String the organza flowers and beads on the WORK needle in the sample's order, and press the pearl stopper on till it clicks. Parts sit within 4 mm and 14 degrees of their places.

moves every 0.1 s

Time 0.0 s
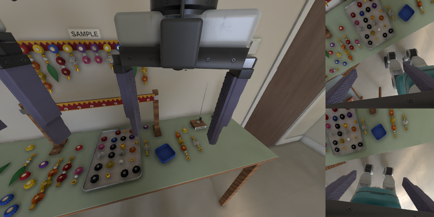C534 R504539286500600500599500487128e576486267 L440536283500600500599500487128e382489240 E508533

hold
B500500504
B500500515
B500500529
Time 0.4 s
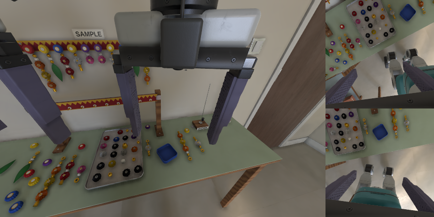C534 R504539286500600500599500487128e576486266 L440536283500600500599500487128e382489242 E508533

B500500543
R499500500 L499500499 B500500554
R499500500 B500500563
B500500568
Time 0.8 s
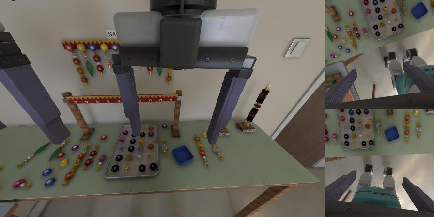C534 R504539286500600500599500487128e577486265 L440536283500600500599500487128e382490243 E508533

B500500571
B500500570
B500500566
B500500559
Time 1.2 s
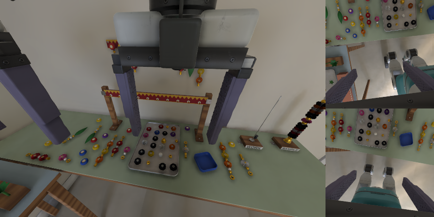C534 R504539286500600500599500487128e576486267 L440536283500600500599500487128e382490240 E508533

L500500500 B500500550
B500500538
B500500525
L501500501 B500500511
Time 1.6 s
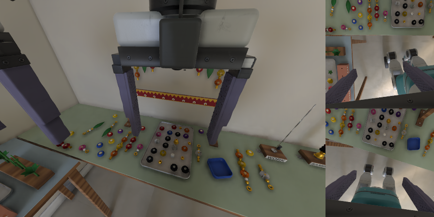C534 R504539286500600500599500487128e576486267 L440536283500600500599500487128e382490240 E508533

R501500500
hold
hold
hold
E499500
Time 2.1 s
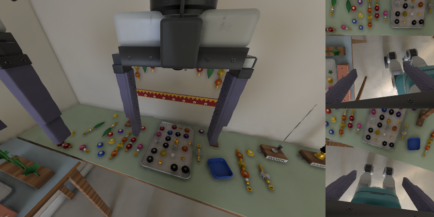C534 R504539286500600500599500487128e576486267 L440536283500600500599500487128e382490240 E508533

E484500
E455500
E423500
E401500
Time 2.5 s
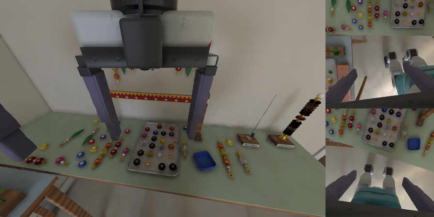C534 R495539286500600500600500503128e569486278 L432536273500600500600500503128e381490222 E499533

E397500
E413500
E445500
hold
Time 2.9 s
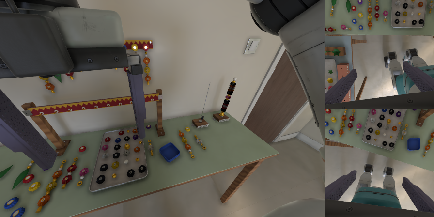C534 R472539279500600500591500542128e543486301 L419536242500600500591500542128e393490175 E476533

hold
hold
hold
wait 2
R498506505501500500460
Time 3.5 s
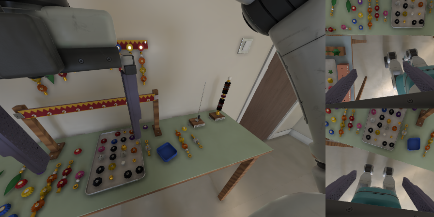C534 R471539279500600500590500544128e541486302 L419536241500600500590500544128e394490173 E474533

R495514512503500501460
R492524522504501502460
R489532530506502503500
R487537533507501504460
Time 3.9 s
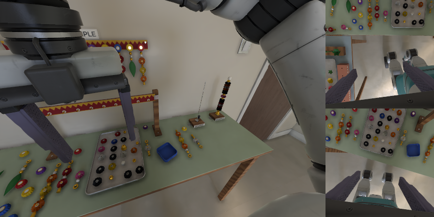C534 R468549288498600506591499542097e541490306 L419536241500600500590500544128e394490173 E474533

R487538534507501504460e499512510
R487538535507501503460e498511508
R486537534508501504479
R486538534508501504500
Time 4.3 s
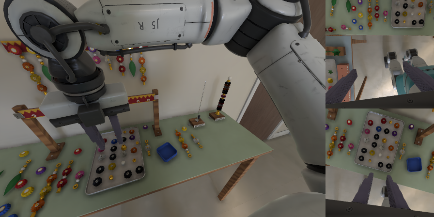C534 R462566303493598517591500541036e540495310 L419535241500600500590500544128e394490173 E474533

R487538534507502503500
R487538534507502503500
R486537534508501504500
R487537534508501504500
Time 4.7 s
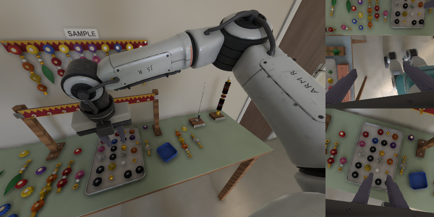C534 R456583318488595528592500539036e536503314 L419535241500600500590500544128e394489173 E474533

R487538535508501504500e488516505
R486538535508502504500
R486537534507502503500
R487537533507501503500
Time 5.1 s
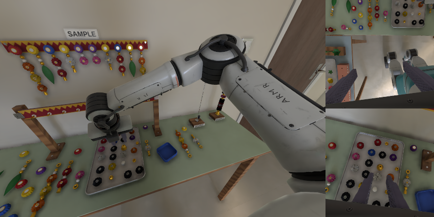C534 R450600333485591539593500537036e530512316 L419536241500600500590500544128e394490173 E474533

R488535532507501503500
R491526524506501503500
R494516515504501502500
R497507507
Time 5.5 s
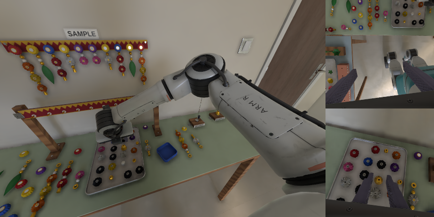C534 R446612344483587546593500536036e525520317 L419536241500600500590500544128e394490173 E474533

R498502502501500501500
hold
hold
R501504501
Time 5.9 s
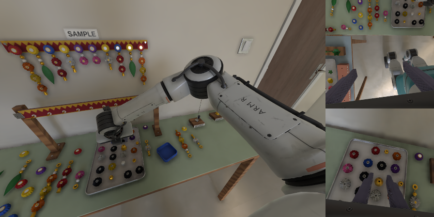C534 R445613344482587547593500536036e525521317 L419536241500600500590500544128e394490173 E474533

R501510502
R500514503
R499515502
R500515500
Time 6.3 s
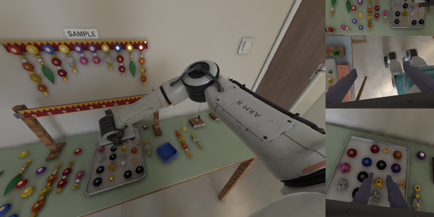C534 R446618345482587547593500536036e524524318 L419536241500600500590500544128e394490173 E474533

R500514499
R500511500
R500509500500500500494
R500506500
